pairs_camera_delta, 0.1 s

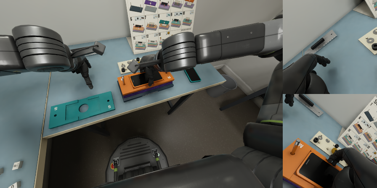R 23 -79 428, -6 48 88, -35 -83 43, 65, tips 15 5 124, 23 85 126, 6 85 125, -10 43 56, -22 42 51. L -228 -80 409, -5 49 87, 37 82 -44, 96, tips 15 12 123, 24 -106 124, 6 -107 126, -10 -40 66, -22 -39 59. Base. Camera 400, 5 -48 -87

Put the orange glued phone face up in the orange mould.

R: position x=+0 y=-1 z=-2 grip=-13 thumb thumb_x=+0 thumb_y=-1 thumb_z=+0 index index_x=+0 index_y=+1 index_z=+0 middle middle_x=+0 middle_y=+1 middle_z=+0 ring ring_x=+0 ring_y=+0 ring_z=+0 little little_x=+1 little_y=-1 little_z=+0 | L: position x=+0 y=+0 z=+0 grip=-1 thumb thumb_x=+0 thumb_y=+0 thumb_z=+0 index index_x=+1 index_y=-1 index_z=+0 middle middle_x=+0 middle_y=+0 middle_z=+0 ring ring_x=+0 ring_y=-1 ring_z=+0 little little_x=+0 little_y=+0 little_z=+0 | base forward=+0 left=+0 turn_left=+0.0
